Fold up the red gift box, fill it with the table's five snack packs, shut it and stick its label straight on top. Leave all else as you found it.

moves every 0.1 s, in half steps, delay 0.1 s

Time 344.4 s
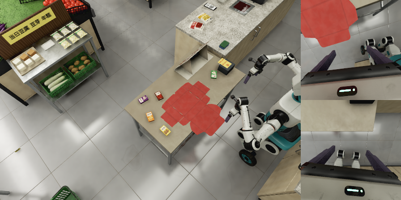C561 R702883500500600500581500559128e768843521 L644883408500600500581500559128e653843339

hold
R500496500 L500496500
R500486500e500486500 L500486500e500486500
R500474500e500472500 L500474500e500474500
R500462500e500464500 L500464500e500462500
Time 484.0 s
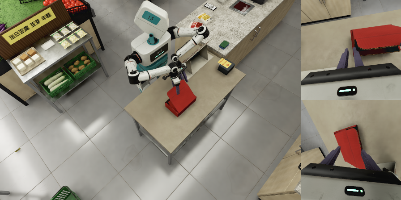C561 R532861464512598487470516594086e453787448 L559881496539582458428499431020e590789558

L600510471500476518500e537524561
L583512459499472525494e522526532
L552516441498456537500
L523520423497442548487
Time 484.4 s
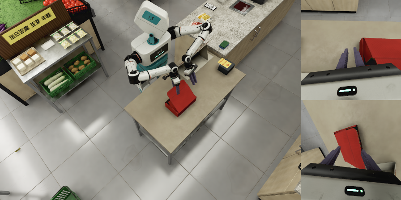C561 R532861464512598486470517594086e453787448 L579883491533587464441488420023e598794572

L504522411496436552500
L493520405494434555500
L476518405494436555500e481546435
L458518405495440550497e472542432
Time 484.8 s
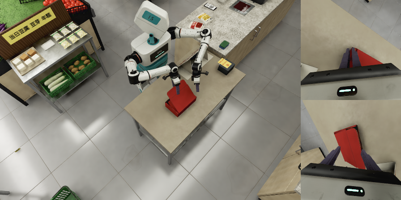C561 R532861464512598486470517594086e453787448 L582887473511595472492473404009e597804561

L437516406495442548500e469546435
R500500500500500498500 L423516407494444546495e465548438
R500498500492500492500 L419514408496446546500e460546443
R498494502484500483500 L421518413496450544500e457540446
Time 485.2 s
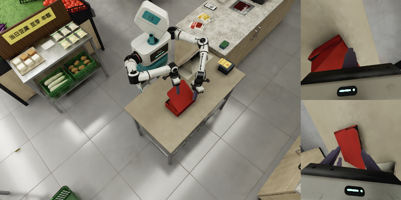C561 R532860464512598486470517594086e453786448 L570891452487594469544478413000e590814546

R497492503480500482500e477484507 L451540446496468526500e472540467
R498492502482500484500e483480508 L481560482498488509500
R500494502490500490500 L493554504
R500500500495500495500 L489542513
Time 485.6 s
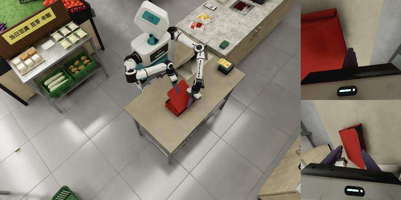C561 R531859465524593473473533591086e449783449 L559899440476590464568489427000e584823538

R498504500487502489500 L492520508
R495510503477502481500 L492514508
R491518506474500477500
R493522506474500477500
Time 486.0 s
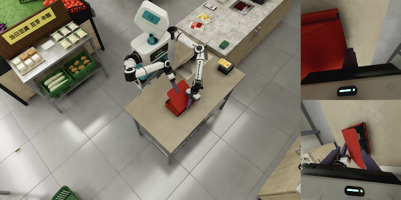C561 R530859466533587464477544587086e448781450 L558903441477589462568487428000e585825539

R495530503484500485500
R496534501
R499532496
R503528493
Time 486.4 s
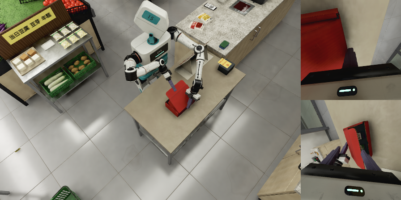C561 R527864469543579456481555581086e449781450 L558903441477589462568487428000e585825539

R506528490498504502500
R509528488501504504500e520506499
R514528480506504509500
R517526478511502512500
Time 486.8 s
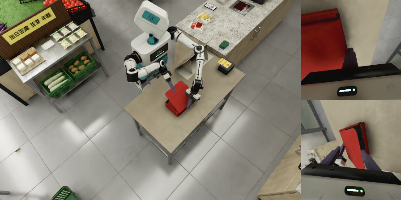C561 R526869470540582459480552583086e451783449 L559903441477589462568487428000e585825539

R514518482506502507500
hold
R505502493498502498500
R505502493498502498500
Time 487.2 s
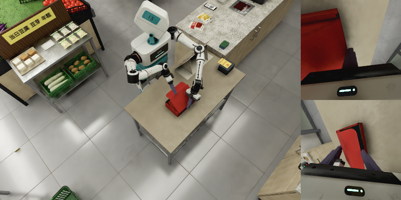C561 R528872468534587464477545586086e452785448 L559903441477589462568487428000e585825539

R505506493
R509522486493502497500
R514538480492502494500
R515548478
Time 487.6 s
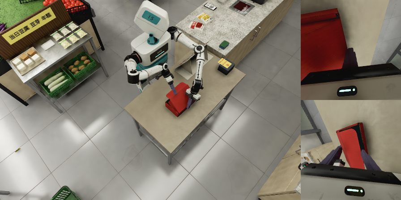C561 R529874468535586463477546586086e453786448 L559903441477589462568487428000e585825539

R515552478
R514552480496500499500e528528498
R514548482493500497500
R512542483
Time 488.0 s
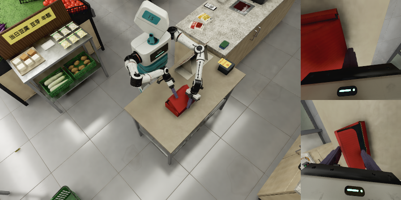C561 R532885464537584461479548585086e457793446 L558903441477590462568487428000e585825539

R513536485498502500500
R511528485503502503500
R508522488510500510500
R499518496520500518500
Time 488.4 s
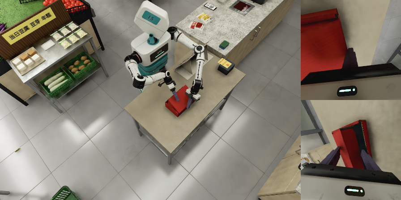C561 R534892461536584460479549585086e461797445 L558903441477590462568487428000e585825539

R493512506529502526500 L495508503
R489512513531502528500 L505504493
R487514515530500524500 L517494484
R489518513530500524500e510516498 L528472498
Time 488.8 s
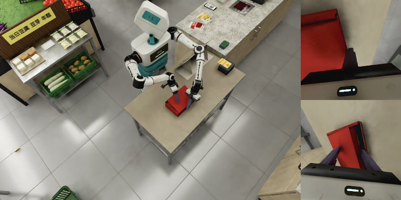C561 R533894461521594475472530591087e460797445 L559904441476590463568488427000e584826538

R491520512530502524500 L534456521
R496524509525502521500 L540448532
R497528505522502517500 L536446539
R498522502 L522430552e539448553
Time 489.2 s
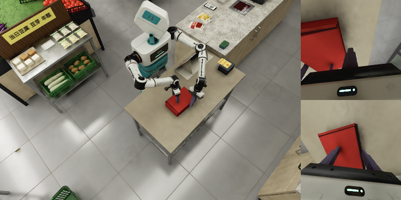C561 R532897463505600492469509595087e464801445 L566896444476590463568488428000e588822543

R498506502 L509414566
R498480502 L502406573
R498450502502502502500 L503406575
R500430502 L503404577
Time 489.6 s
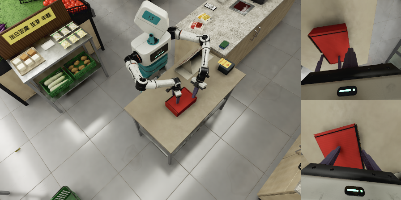C561 R532897463500600498469502595086e464803445 L569878457477590462568487428000e597810557

R500424500 L503404577e516452570
R492406494 L503406575e510452570
R483386489 L501406576
R481376488e464446512 L501404576
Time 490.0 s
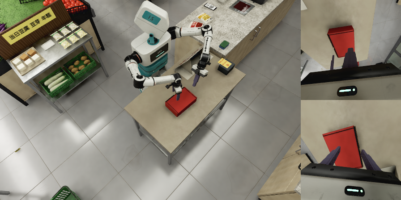C561 R531880463500600499470501595086e460795446 L570857474477590462568487428000e601800573

R480376486e469448515 L503404575
R480376486e473454516 L503404575
R480378486e478458519 L501412569
R480378486e485460522 L500446543
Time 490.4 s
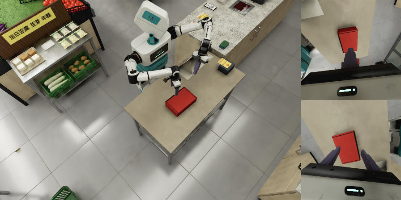C561 R527852460501600499470501595086e452784449 L571836490477590462568487428000e601793588

R483386488e491464523 L499482515
R490432492e497476515
R497480497
hold
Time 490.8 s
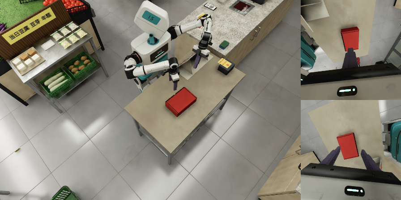C561 R523829458501600499470501595086e449777453 L571829496476590463568488427000e600791591

hold
hold
hold
B500500502
B498500510
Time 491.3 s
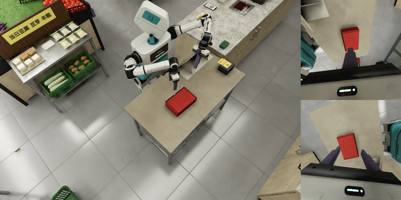C561 R523830457500600499470501595086e450777453 L571829496476590463568488427000e600791591

B496500520
L501500504 B494500531
B492500540
R502500502500498500500 B491499549
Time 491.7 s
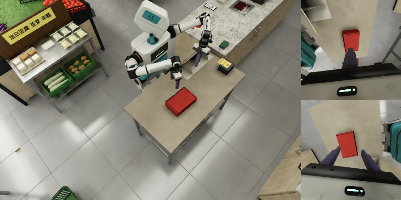C561 R528830461500600499464501593086e455777453 L573829503478590462572488431000e598791599

L500498502 B489499557
B488499564
R500498502 B487500569
B486499574
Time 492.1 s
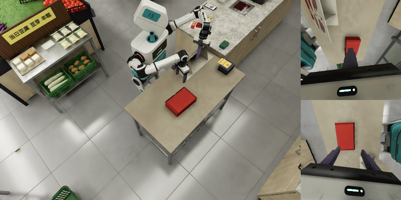C561 R542830475500600499448501586086e471777454 L579829524485590459582488445000e586791623

B485499577
B485499578
R500500500 B486499578
B486499576
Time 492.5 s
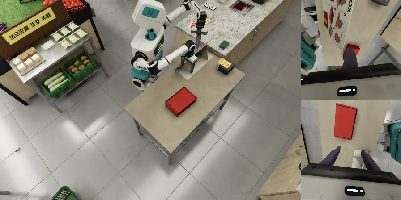C561 R556830498500600499430501571086e492777461 L581829554495590456593488465000e565791652

L500502500 B486499573
B487499569
B488499564
B489499557
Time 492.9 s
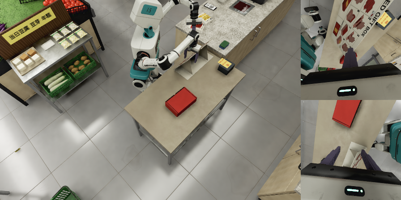C561 R564830522500600499416501554086e511777472 L576829582505590456598488487000e538791674

B491500549
R500500498 B493500540
L502500498 B494500530
B496500520
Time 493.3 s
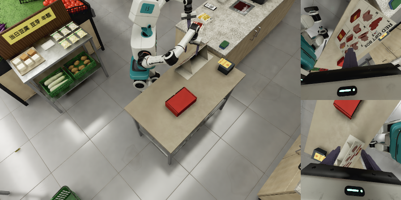C561 R567830539501600499408501540086e521777481 L569829600512590457599488502000e518791686

R499500496 B498500509
L502500498
hold
hold
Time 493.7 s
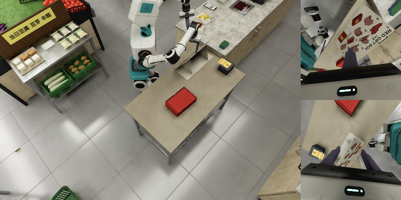C561 R567830543501600499407501537086e523777483 L567829604513590458599488506000e512791688

hold
R534528515528526504493
R570558529553552508486
R589568529564560510500
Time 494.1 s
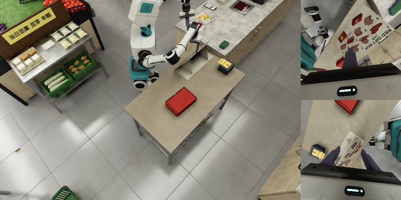C561 R569832545500600507410497543086e524780481 L567829604513590458599488506000e513791687

R589564531563562508489
R590560533563562508500
R591560531563562506494e494580448
R592564524563562506500e489578453
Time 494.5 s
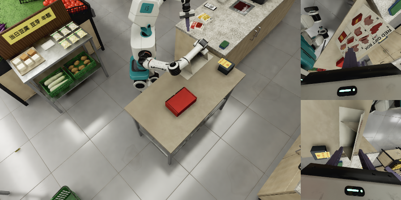C561 R588846552506586551438463570064e527797470 L567829604513590458599488506000e513791687

R589568521561558507494
R585576520557554506500
R584582516552552504495
R581584514552552504500
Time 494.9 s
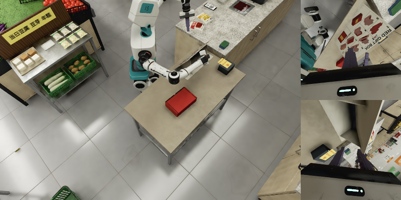C561 R607861557530558576472430565052e526815463 L567829604513590458599488506000e513791687

R579586513553552506494
R576584509550550505500
R575582505546548506494
R573580504546548506500
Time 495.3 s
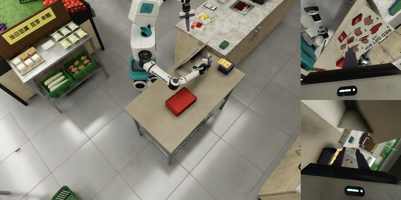C561 R624879560556530577496408539041e526842466 L567829604513590458599488506000e513791687

R572580502546548506500e465656608
R550568495534538505500e468610595
R521538493515520503500
hold
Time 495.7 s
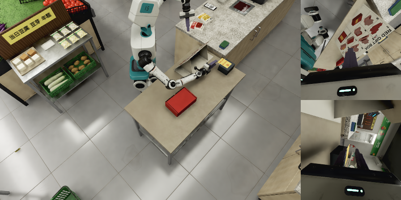C561 R638895561577512562508401508035e521871485 L567829604513590458599488506000e513791687

hold
hold
hold
R513502513
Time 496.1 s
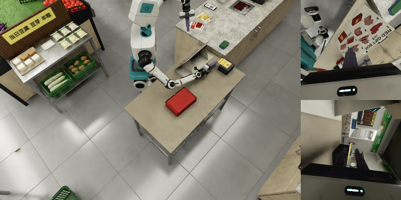C561 R639896560579511560509401507035e520873487 L567829604513590458599488506000e513791687

R530504524
R540504530
R537504528
R522502517
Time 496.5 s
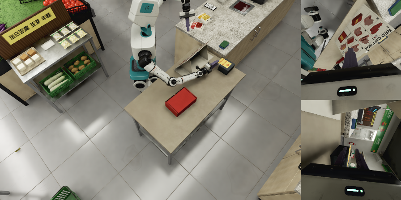C561 R644897565579511560508401506035e524871495 L567829604513590458599488506000e513791687

hold
hold
R500500498500500500497
hold
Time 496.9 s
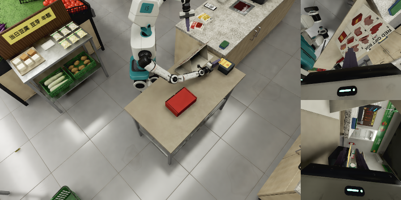C561 R647897567579511560508401507035e527870499 L567829604513590458599488506000e513791687

hold
R500500500500500500497
hold
R500500500500500500497
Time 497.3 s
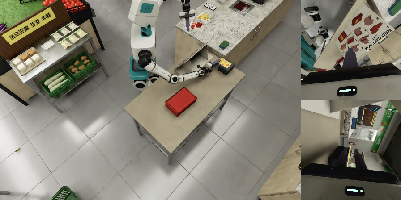C561 R647897567579511560508401507029e527870499 L567829604513590458599488506000e513791687

hold
R500500500500500500497
hold
R500500500500500500497
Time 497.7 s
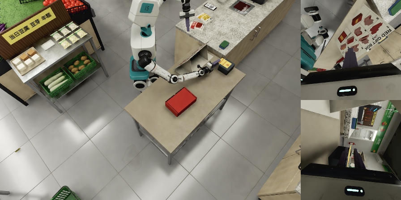C561 R647897567579511560508401507023e527870499 L567829604513590458599488506000e513791687

hold
R500500500500500500497
hold
R500500500500500500497
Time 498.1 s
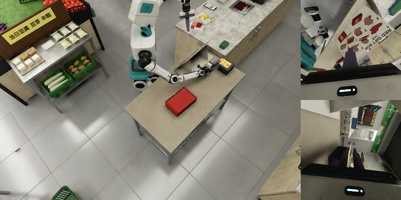C561 R647897567579511560508401507017e527870499 L567829604513590458599488506000e513791687

hold
R500500500500500500497
hold
R500500500500500500497
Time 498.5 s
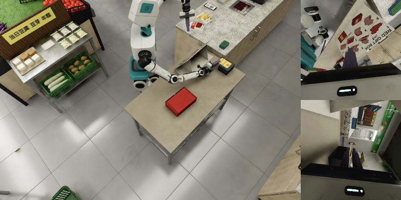C561 R647897567579511560508401507011e527870499 L567829604513590458599488506000e513791687

hold
R500500500500500500497
hold
hold
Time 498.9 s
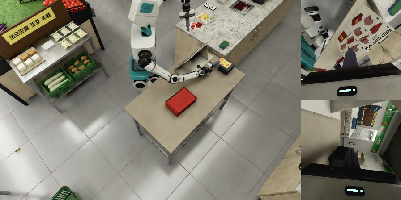C561 R647898567579511560509401507000e526870499 L567829604513590458599488506000e513791687

R502498500
R503486497
R505472495
R507462494
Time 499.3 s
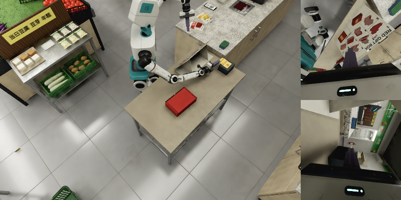C561 R647896566579511560508401507000e527870499 L567829604513590458599488506000e513791687

R505454497
R503446497
R503446495
R502466498
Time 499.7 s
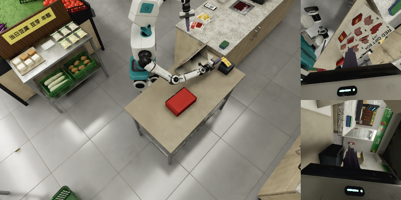C561 R649886565579511560508401507000e529864493 L567829604513590458599488506000e513791687

hold
R500500500
hold
hold
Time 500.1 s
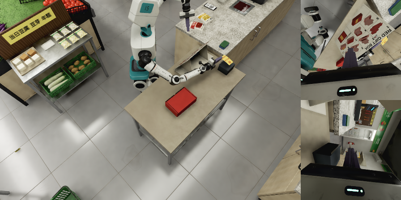C561 R649882565579511560508401507000e530861490 L567829604513590458599488506000e513791687

hold
B501500497
B502500490
B503500480
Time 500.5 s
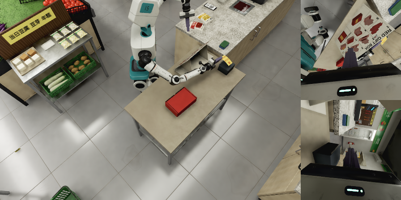C561 R649882564579511560508401507000e530861490 L567829604513590458599488506000e513791687

L502500498 B505500470
R500500498 B508500460
B509499451
R501502496 B510499443
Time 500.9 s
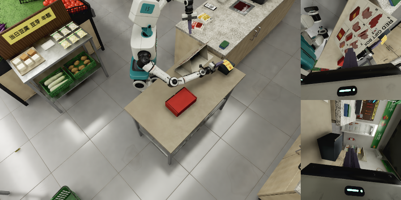C561 R650881548584511553509401506000e525861483 L572829594510590457599488497000e525791682

L499500496 B512499436
B513500430
B513499426
B514499423
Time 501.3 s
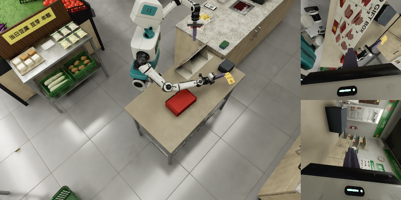C561 R646882509593511536510401504000e511861471 L578829570501590456597488478000e550791665

R498498498 B514499422
B514499422
B514499423
B513499426
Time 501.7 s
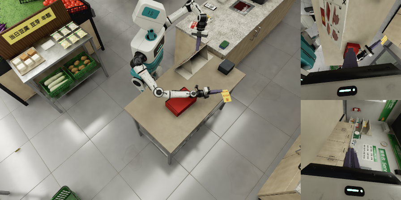C561 R631882465599511513511401502000e491861459 L580829540490590457589488456000e575791639

B512499430
B512499436
B511500442
R502500502 B509500450
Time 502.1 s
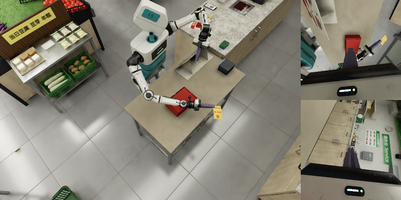C561 R609882429599511491511401499000e471861454 L575829513481590460577488437000e592791611

L500500502 B507500459
B505499469
R502500502 L500500502 B504500479
B502500490
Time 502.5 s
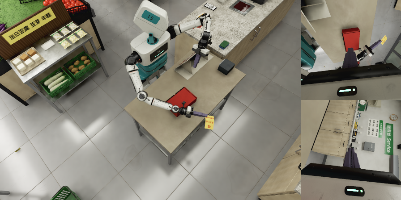C561 R593882410597511478510401498000e459861452 L570829497477590463568488428000e599791592

R503500503 L503500503
hold
hold
hold
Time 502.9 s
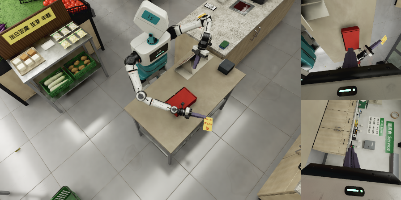C561 R591882408597511477510401498000e457861452 L569829496476590463567488427000e600791590

hold
hold
R463500535500486500500
R426502570500470500500
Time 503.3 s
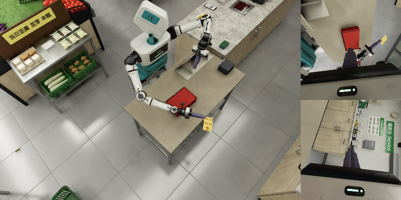C561 R591882408597511477510401498000e457861452 L569829496476590463567488427000e600791590

R408502581500464500500
R409502584500462500500
R410502584500462500500
R409502584500462500500
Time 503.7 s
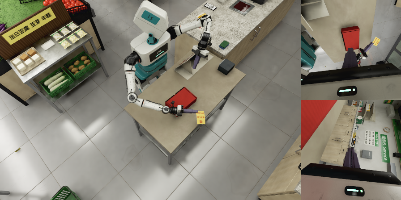C561 R573882424599511500511401500000e436860448 L569829496476590463567488427000e600791590

R407502585502462500500
R406502583502462500500 L497506497
R406500583500462498500 L482538473504500499500
R406502583500462498500 L464572449508500498500
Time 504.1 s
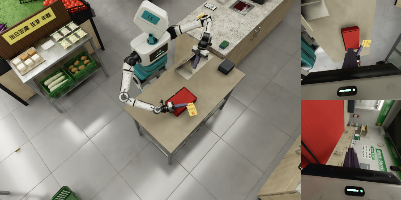C561 R553883442596511526511401502000e419856448 L569829495476590463567488427000e600791590

R404504581500462500500 L455586436509502496500
R409506576500464500500 L455586436509502496500
R444520550500476500500 L455586436509500496500e478508415
R480536519 L455586436507500496500e474512414
